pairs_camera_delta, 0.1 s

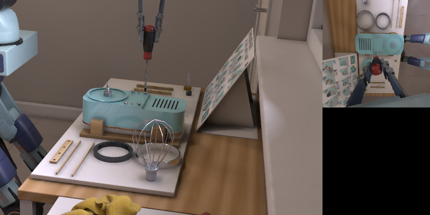R -36 -214 1518, -7 93 36, -99 -2 -16, 31. Base. Camera 1366, 6 -93 -35

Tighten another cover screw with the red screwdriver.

position x=+2 y=+4 z=+0 rotation rx=-1.0 ry=+13.9 rz=+4.7 grip=-9
